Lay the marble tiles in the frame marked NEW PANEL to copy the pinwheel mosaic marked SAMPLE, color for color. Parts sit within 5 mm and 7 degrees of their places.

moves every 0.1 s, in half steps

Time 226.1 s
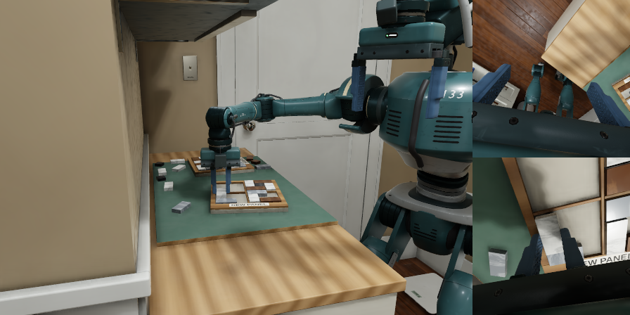C514 R490581491501600500600499505028e525528557 L564511391500600499435501576110e638471384

R498510498
R496510502
R496508502
R498504502
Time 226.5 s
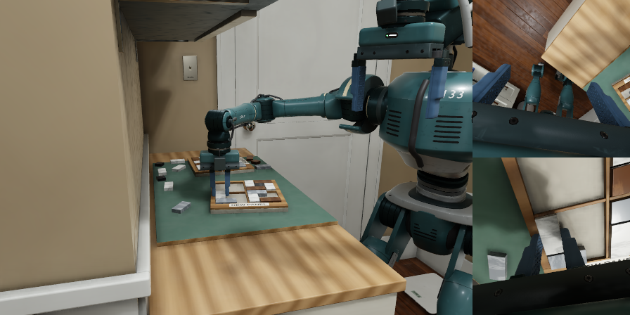C514 R490583491501600500600499505028e525529557 L564511391500600499435501576110e638471384

R500502500
hold
hold
R500502500500500500535
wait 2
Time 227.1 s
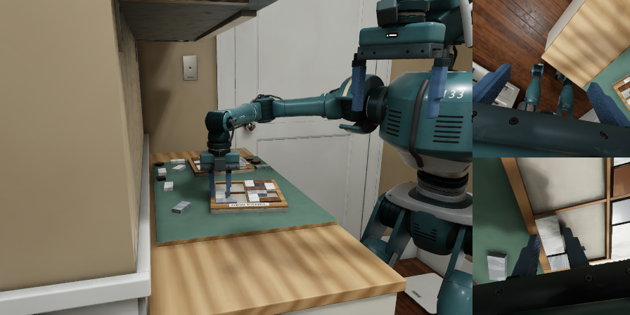C514 R490583491500600500600500505039e526529557 L564511391500600499435501576110e638471384

hold
hold
hold
R500496500
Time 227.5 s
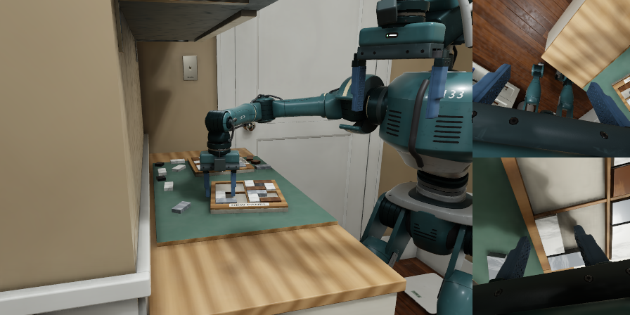C514 R490583491500600500600500505063e526529557 L564511391500600499435501576110e638471384

R500490500
R500484500
R500476504500502500500
R503472518500508500500
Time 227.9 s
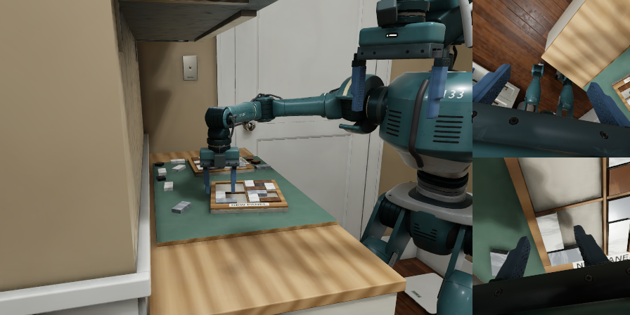C514 R490580492500600500600500505063e526528557 L564511391500600499435501576110e638471384

R509474545500518500500
R515482577500530500500
R521492605500542500500
R527498622500550500500
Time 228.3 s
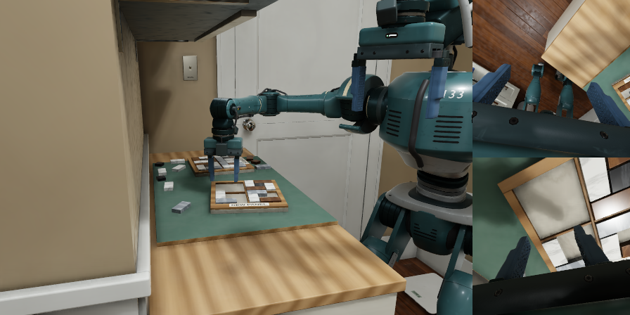C514 R493576507500600499599500483063e534524570 L564511391500600499435501576110e638471384

R527500632500552500500
R527498632500552500500
R529498632500554498500
R529500632502554498500e594464554
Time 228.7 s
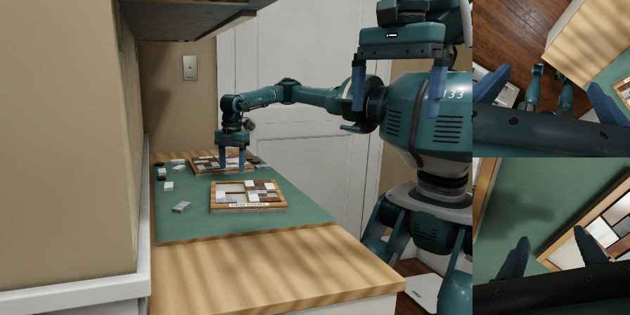C514 R499575536500600499584500445063e553515588 L564511391500600499435501576110e638471384

R527500634502552500500e589470542
R525500633500552500500e584474532
R527500632500554500500e576476523
R529500634502554500500e571480517
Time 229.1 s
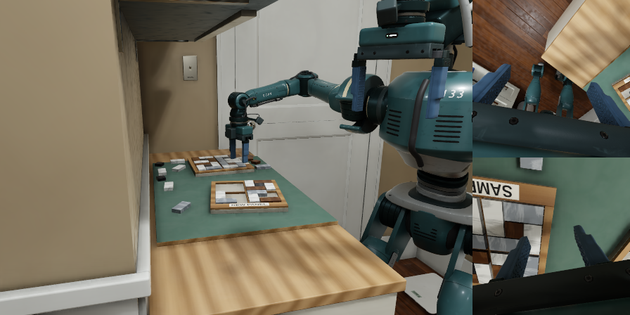C514 R504576566500600499555499416063e572509596 L564511391500600499435501576110e638471384

R527498632502552500500e561486512
R527500632502552500500e547488507
R527506630500552500500e536496505
R527512622500548500500e524504504
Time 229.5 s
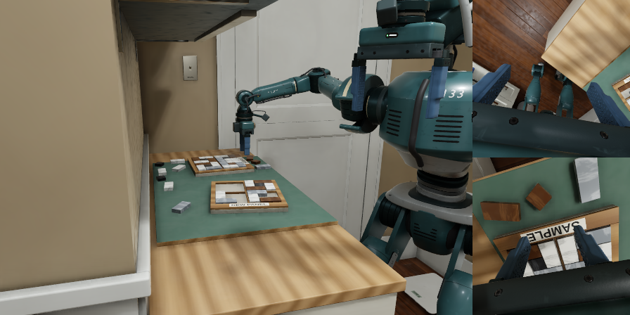C514 R510576595500600499517499401063e584506598 L564511391500600499435501576110e638470384

R521516601502540500500
R515516571502528500500
R509514539502516500500
R503510516
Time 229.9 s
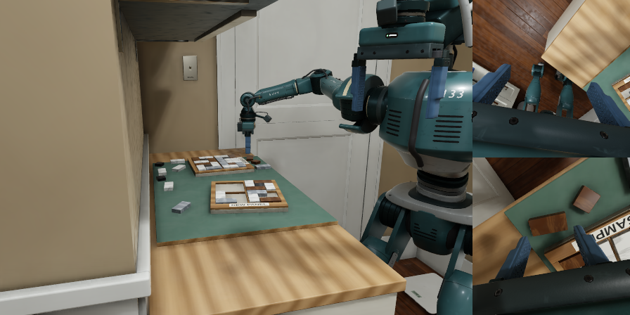C514 R514580612499600499494499400063e585507598 L564511391500600499435501576110e638471384

hold
hold
R498500498500500500500
hold
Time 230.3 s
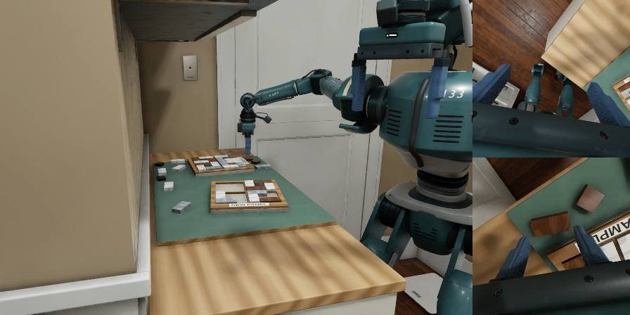C514 R514580612500600499494499400063e585507598 L564511391500600499435501576110e638470384

R502500500500500500510
R506504498
R508510497498500500500
R508514497
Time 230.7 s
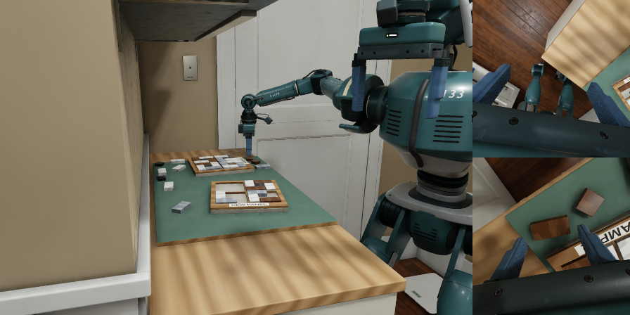C514 R515582612500600499494499400073e586508598 L564511391500600499435501576110e638470384

R506518500500502500500
R502520500
R500518500
R500514500
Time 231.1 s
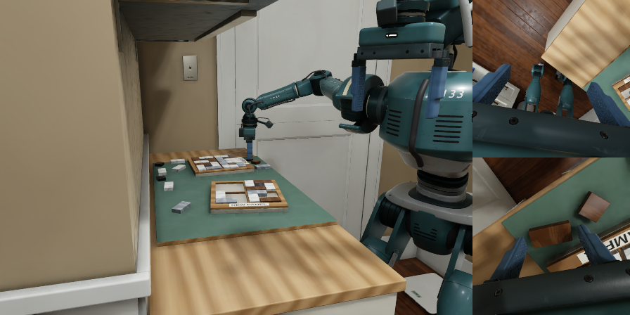C514 R515586612500600499493499400073e586508599 L564511391500600499435501576110e638470384

R500508500
R500504500
hold
hold
R500500500500500500480
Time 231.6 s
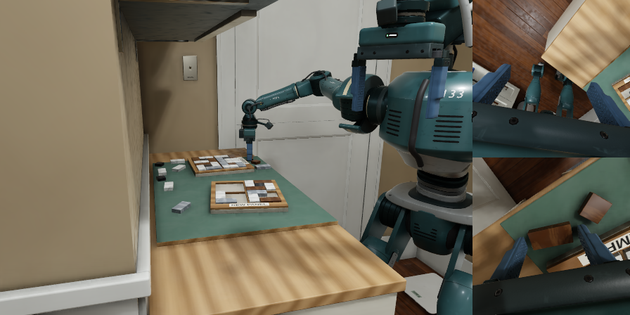C514 R515587612500600499493499400073e585509599 L564511391500600499435501576110e638470384

hold
hold
hold
hold
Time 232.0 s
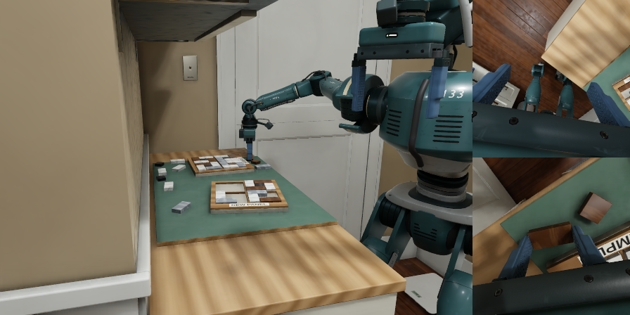C514 R515587612500600499493499400058e585509599 L564511391500600499435501576110e638470384

R500494500
R500484500500500500494
R500472498e508500501
R500464496e510494499
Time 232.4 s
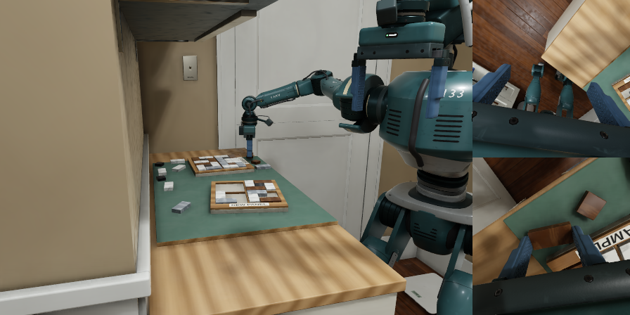C514 R515582611499600499493499400058e586508599 L564511391500600499435501576110e638470384

R497466480e506486498
R493472454500498500500e504486498
R488482421500496500500e498488498
R484492391500496500500e488490497
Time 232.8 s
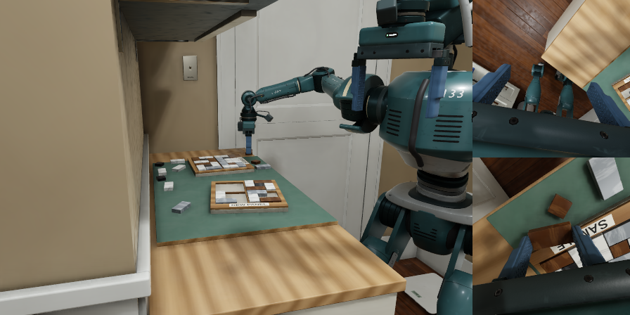C514 R514577599499600499495499400058e587505598 L564511391500600499435501576110e638470384

R481500373500496500500e474494496
R480502365498494500500e462500495
R480500363498494500500e451506493
R482500363500496500500e439514490
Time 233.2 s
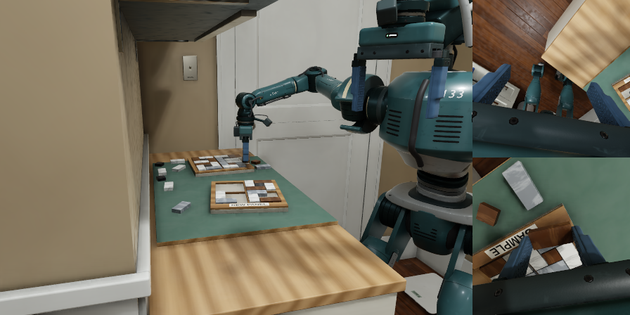C514 R510577569500600500499500400058e579505597 L564511391500600499435501576110e638471384

R482500363500496500500
R480500365498494500500
R480502365498494500500
R480502365500496500500
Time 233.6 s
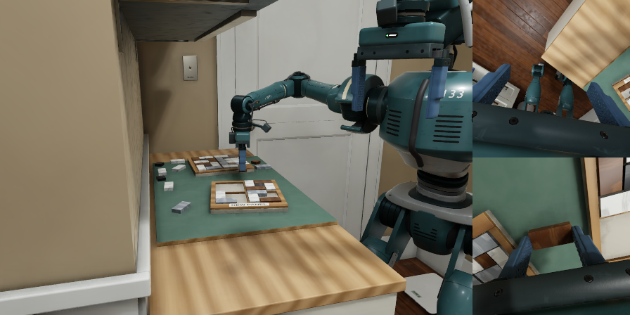C514 R506577539500600500503500400058e562510592 L564511391500600499435501576110e638470384

R481502371500496500500
R484502383498496500500
R488504415498496500500
R493506450
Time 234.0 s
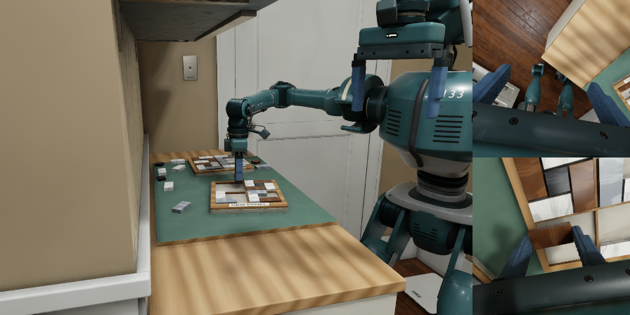C514 R503578517500600500506500400058e544519581 L564511391500600499435501576110e638470384

R496504478
R500504494
hold
R500500500
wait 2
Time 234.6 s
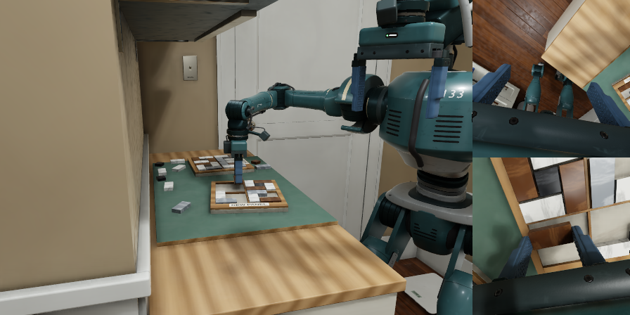C514 R503578515500600499506499400058e542520579 L564511391500600499435501576110e638470384

hold
R500502500502500500500
R498506500
R498508502502500498500
R500510502
